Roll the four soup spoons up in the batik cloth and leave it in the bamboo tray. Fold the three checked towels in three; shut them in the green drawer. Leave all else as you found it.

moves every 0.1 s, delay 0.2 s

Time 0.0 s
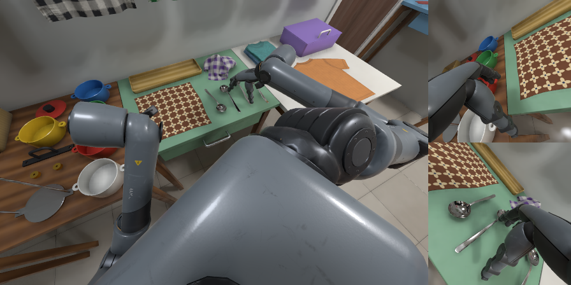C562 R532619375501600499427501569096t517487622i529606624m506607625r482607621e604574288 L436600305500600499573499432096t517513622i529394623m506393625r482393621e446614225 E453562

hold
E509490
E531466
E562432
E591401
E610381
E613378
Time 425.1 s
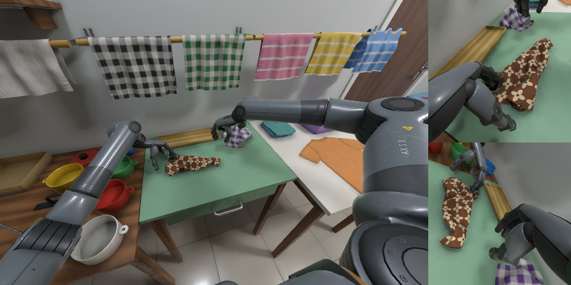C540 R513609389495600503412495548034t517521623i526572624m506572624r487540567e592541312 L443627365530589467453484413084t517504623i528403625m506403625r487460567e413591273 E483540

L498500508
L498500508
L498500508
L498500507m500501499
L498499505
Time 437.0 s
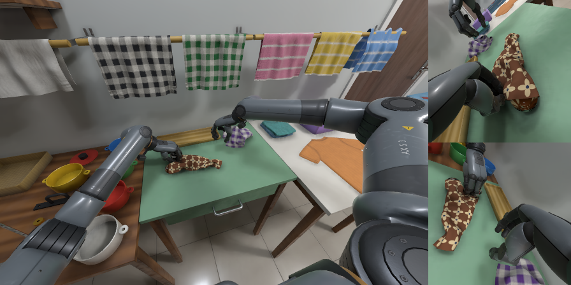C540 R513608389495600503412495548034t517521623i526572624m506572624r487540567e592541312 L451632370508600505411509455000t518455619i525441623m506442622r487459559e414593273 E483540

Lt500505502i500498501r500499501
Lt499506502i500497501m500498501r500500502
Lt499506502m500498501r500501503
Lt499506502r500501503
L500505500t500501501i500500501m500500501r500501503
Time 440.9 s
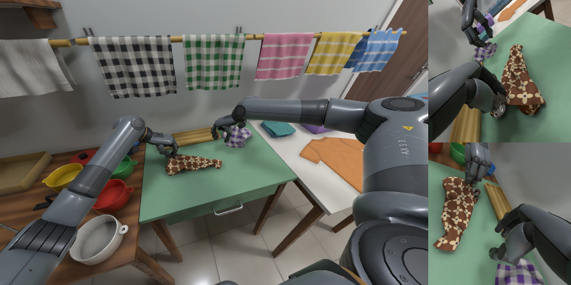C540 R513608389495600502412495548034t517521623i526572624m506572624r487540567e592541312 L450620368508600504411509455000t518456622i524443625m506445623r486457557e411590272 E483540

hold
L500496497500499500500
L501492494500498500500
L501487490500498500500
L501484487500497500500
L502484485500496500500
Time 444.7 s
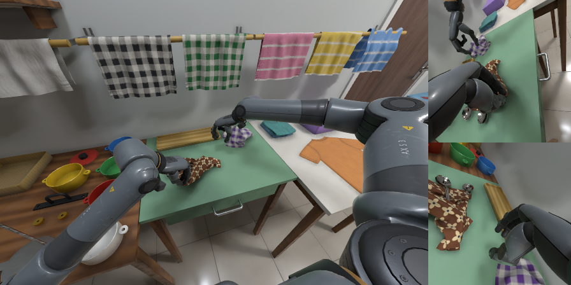C540 R513608389495600502412495548034t517521623i526572624m506572624r487540567e592541312 L471614326498600497436497423000t517456622i524443624m506445623r486457557e404605250 E483540

L501503498
hold
hold
hold
R494501497500498500500t500501500i500499500
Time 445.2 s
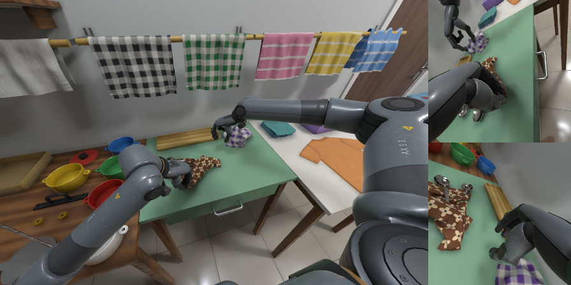C540 R513608389495600502412495548034t517521623i526572624m506572624r487540567e592541312 L472616325497600496438495421000t517456622i524443624m506445623r486457557e404606249 E483540

R487502494500495500500t500502500i500498500m500498500e494500504
R479504491500491500500t500504500r500500499e490503507
R474507490501488501500t500502500e487505509
R473511488500487501500t500503500i500499500m500499500e485511511
R474513489500487501500t500508498i500496499m500496498r500500498e484513511
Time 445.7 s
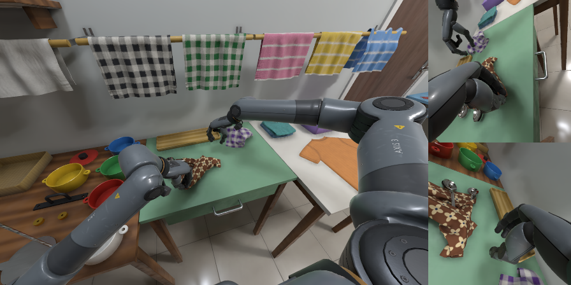C540 R506610386495600502408494539029t517524623i526570624m506570624r487540567e589541314 L472616325497600496438495421000t517456622i524443624m506445623r486457557e404606249 E483540

R475516490500487501500t500499500i500500501m500499500r500500501e483513510
R477518490501488500500t500505499i500498500m500497500r500501500
R481520491500490500500t500497501i500499500m500500501r500500501
R485520493500492501500t500503500i500497499m500499500
R490516496500495501500t500497501i500499500m500501500
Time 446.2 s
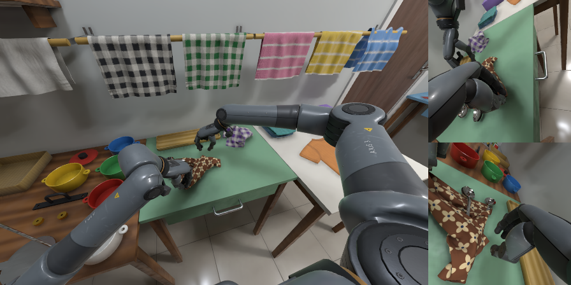C540 R492618381494600501401494516022t517529623i525568625m506567624r487540566e581547319 L472616325497600496438495421000t517456622i524443624m506445623r486457557e405606249 E483540

R494511498500497500500
R497505498500498500500i500501500
Ri500501500
R500499500
hold
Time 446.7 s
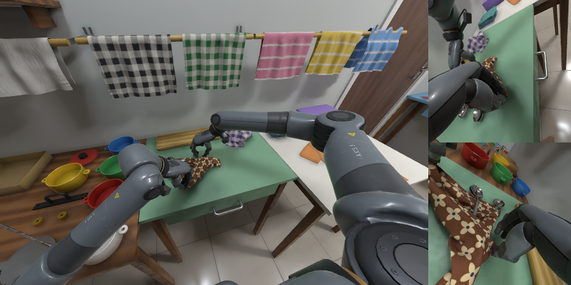C540 R488625379493600500401493508025t517526624i525567624m506568624r487540567e576553321 L472616325497600496438495421000t517456622i524443624m506445623r486457557e405606249 E483540

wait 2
R500502500
R501504500
R502506499
R503507498
R503509498
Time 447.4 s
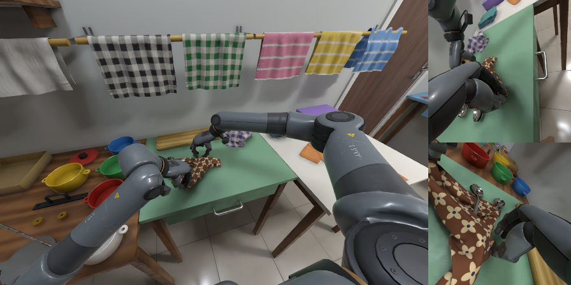C540 R488626379493600500401493508025t517526624i525568624m506568624r487540567e576553321 L472616325497600496438495421000t517456622i524443624m506445623r486457557e404606249 E483540

R502509499
R501506499
R501503499
R501503499
hold
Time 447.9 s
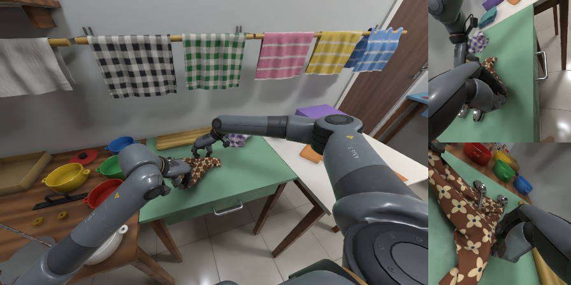C540 R489629379493600501401493508025t517526624i525568624m506568624r487540567e576555321 L472616325497600496438495421000t517456622i524443624m506445623r486457557e404606250 E483540

hold
R501503499500500500500
hold
R500504500
R500504500t500498500
hold
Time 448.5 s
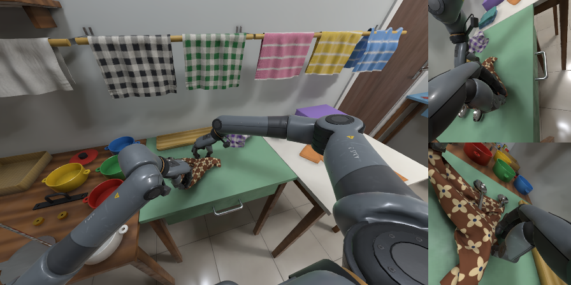C540 R489629379494600501401494508024t517527623i525568624m506568624r487540567e577555321 L472616325497600496438495421000t517456622i524443624m506445623r486457557e404606250 E483540

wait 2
Ri500501500
Rt500503500i500499500m500498500r500500499
Rt501508498i500497499m500497499r500500497
Ri500496499m500497499
Rt501505499r500500497
Rt500501500i500499500r500500497
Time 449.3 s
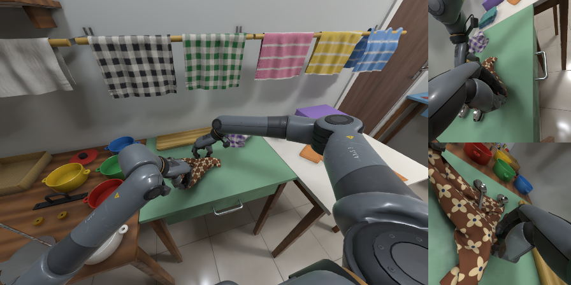C540 R489630379494600501401494508020t517530623i525567624m506566624r487540565e577555321 L472616325497600496438495421000t517456622i524443624m506445623r486457557e404606250 E483540

Rt500498501r500500497
Ri500501501m500500501r500500497
Rt500496502m500501501r500501498
Rr500501500
Rt499496501r500501502
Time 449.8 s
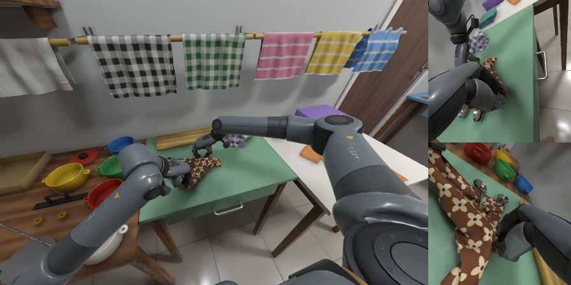C540 R489630379494600501401494508014t518534622i525565624m506564624r487540561e577555321 L472616325497600496438495421000t517456622i524443624m506445623r486457557e404606250 E483540

Rm500499500r500500503
hold
R500503499r500499502
R500504499t500497501i500499500r500499504
Rt500500501i500498500m500499500
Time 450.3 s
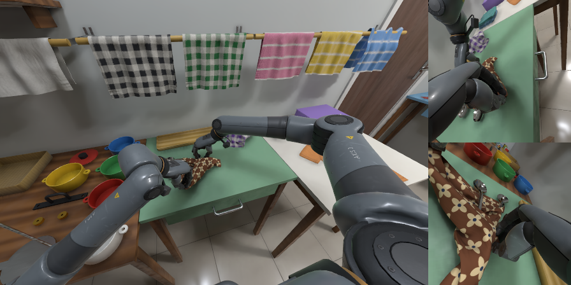C540 R489630379494600501401493508015t517533622i525565624m506564624r487541562e577555321 L472616325497600496438495421000t517456622i524443624m506445623r486457557e404606250 E483540

R500505499t501506499i500496499m500496499r500501499
Rt501510497i500494498m500494498r500500497
Rt501511497i500494498m500494498r500500497
R500503499t501508498i500495499m500495499r500500497
R500502499m500497499r500500497
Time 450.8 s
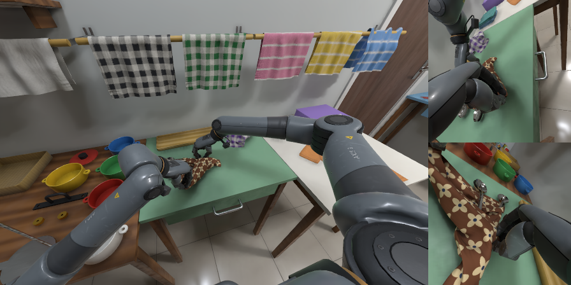C540 R489630379494600501401494508006t518539621i525561623m506560623r487541564e576556321 L472616325497600496438495421000t517456622i524443624m506445623r486457557e404606250 E483540

R499503499t500502500r500500497
Rt500499501i500498500m500500501r500500497
R500504499t500496502i500499501m500502502
Rt500495502i500500501r500501498
Rt499495502r500502500
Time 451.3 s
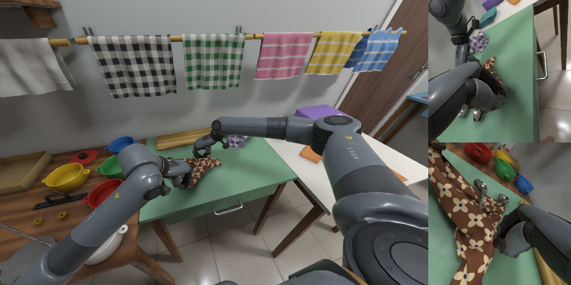C540 R489630378493600501401493508000t518544620i525559623m506556622r487540559e576556321 L472616325497600496438495421000t517456622i524443624m506445623r486457557e404606250 E483540

Rt499494502r500501501
Rr500500503
Rt499494502i500501500r500499503
Rt499493502r500499503
Rm500501501r500499503
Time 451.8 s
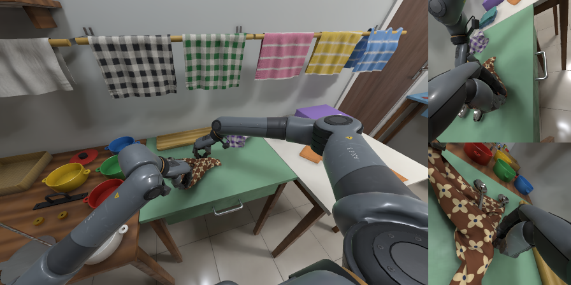C540 R489630378493600501401493508000t517543621i525558624m506557624r487542560e576556321 L472616325497600496438495421000t517456622i524443624m506445623r486457557e404606250 E483540

Rr500500503
Rr500500502
hold
Rm500501500r500500501
hold
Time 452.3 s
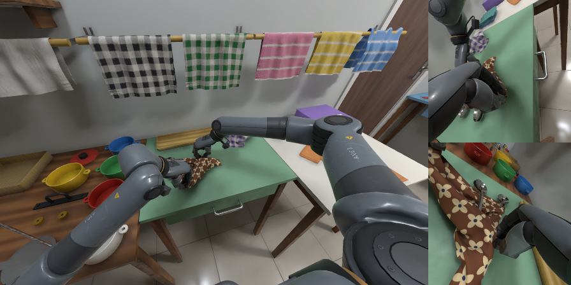C540 R489630378493600501401493508000t517542621i525559624m506558624r487541564e576556321 L472616325497600496438495421000t517456622i524443624m506445623r486457557e404606250 E483540

Rt500499501i500498500m500498499
Rt501507498i500494498m500494497r500500499
R501504500t502515494i499490496m500490495r500500497
Rt502516493i499489496m500491496
Rr500500497
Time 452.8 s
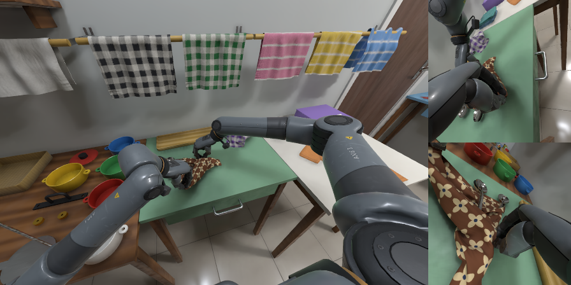C540 R489630378493600501401493508000t517544620i524558624m506554622r487541564e576556321 L472616325497600496438495421000t517456622i524443624m506445623r486457557e404606250 E483540

R501503499r500500497
Rt503515493i499489496
Rm500495498r500501497
Ri499488496
Rt503516493r500501498
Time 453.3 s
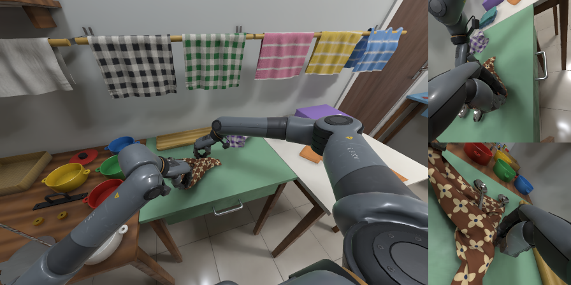C540 R489630378493600501401493508000t517545620i524558624m506551621r487541559e577556321 L472616325497600496438495421000t517456622i524443624m506445623r486457557e404606250 E483540

Rr500501499
Rm500495498r500501499
Ri499488495
R501502500m500494497
R502500500t503517492i499487495
R503496501
R503491502
R503487502
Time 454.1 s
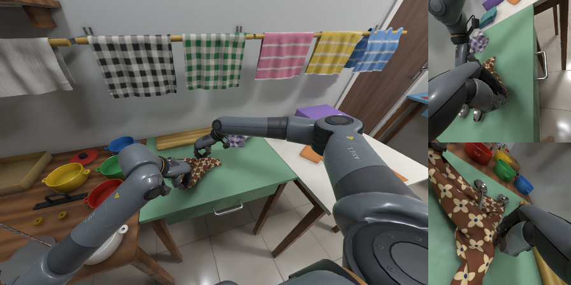C540 R489630378494600501401493508000t517545621i524557624m506550622r486543556e577556321 L472616325497600496438495421000t517456622i524443624m506445623r486457557e405606250 E483540

R503487502
R503490502
R502493502
R501496501
R501498500
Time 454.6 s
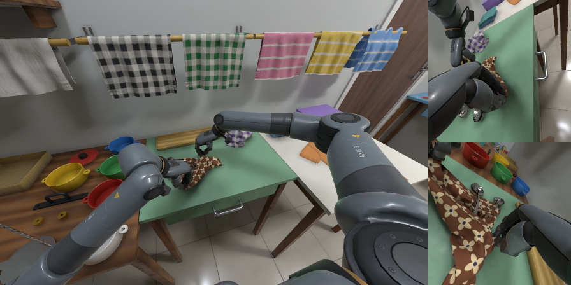C540 R491624379493600501401493508000t517545620i524557624m506550622r486543556e578554320 L472616325497600496438495421000t517456622i524443624m506445623r486457557e404606250 E483540

hold
hold
hold
R502496499 L499499501
R506492499500501500500 L499498502
R510487498500502500500 L499498503
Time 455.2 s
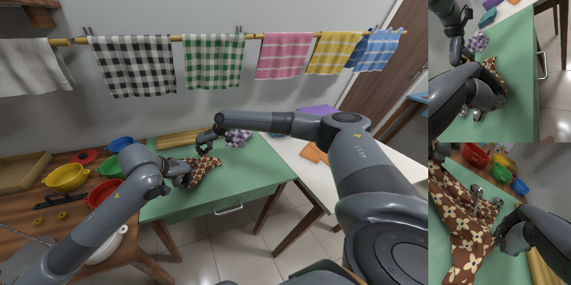C540 R491624379493600501401493508000t517545620i524557624m506550622r486543556e579553320 L472616325497600496438495422000t517456622i524443624m506445623r486457557e404606249 E483540

R513484497500502500500e512486494 L499497504
R514484496500502500500 L499497505
R515485495500502499500 L499497505
R516487493500502499500 L499498504
R517488492500503499500 L498498503
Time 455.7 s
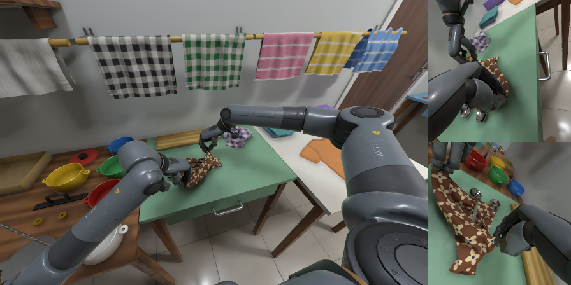C540 R498616378493600501401493511000t517546620i524557624m506550622r486543556e584548317 L471615327497600496438495422000t517456622i524443624m506445623r486457557e405605251 E483540

R518490490499503499500 L498498502
R517491489499502498500 L498498502
R517492488499502498500 L498498501
R517493488500503498500 L497498501
R516494487500503498500 L497498501
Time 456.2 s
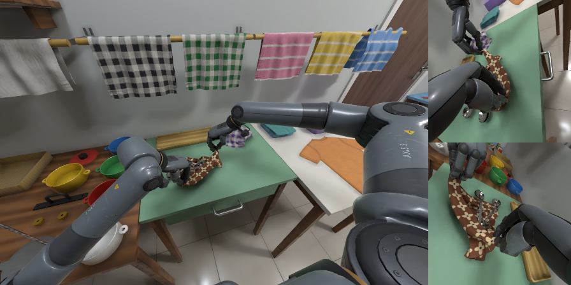C540 R507610373496600501401496516000t517546620i524557624m506550622r486543556e593543311 L470614328497600496438495422000t517456622i524443624m506445623r486457557e405605252 E483540

R516494486499502498500 L497498501
R515496485499502499500 L496498500
R515497484499503499500 L496499500
R514499483499503498500 L497500499
R513500483500503498500 L498500499
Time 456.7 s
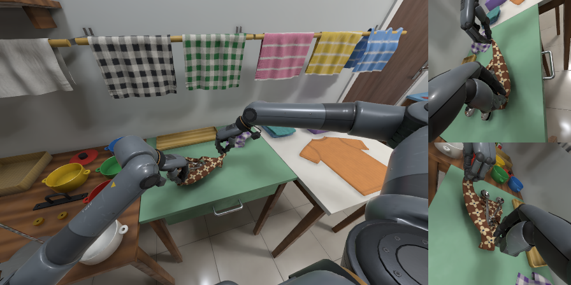C540 R516608365498600501402498521000t517546620i524557624m506550622r486543556e601539303 L469613329497600496438495421000t517456622i524443624m506445623r486457557e404604252 E483540

R512502482500503498500 L498500498
R512505482499503498500 L498501497
R511507482499503498500 L498502497
R510508483499503498500 L498502497
R508509484499503498500 L499502497
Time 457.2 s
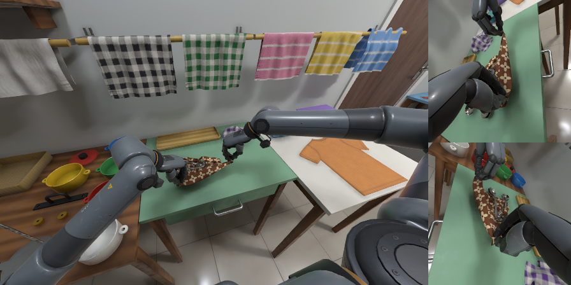C540 R522609355502600500404502527000t517546620i524557624m506550622r486543556e608536295 L467613328497600496438495422000t517456622i524443624m506445623r486457557e403604251 E483540

R507509486499502498500 L499502497
R505507489 L499502498
R503505493500501499500 L499501499
R502502496 L499501499
hold
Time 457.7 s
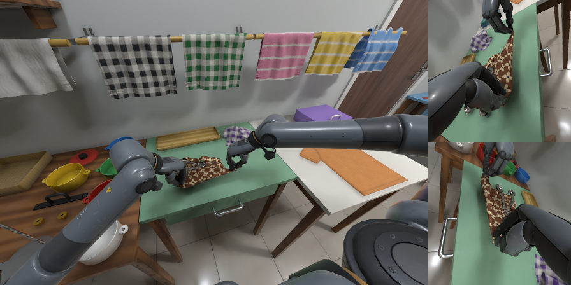C540 R526613348504600499405505531000t517546620i524557624m506550622r486543556e611535289 L467614327497600496438495422000t517456622i524443624m506445623r486457557e403605249 E483540

hold
hold
R500497500500500501500 L499497500
R500494500 L500494500501500499500
R501490499500500501500 L501490499
R501488499501500501500 L500488498501500499500
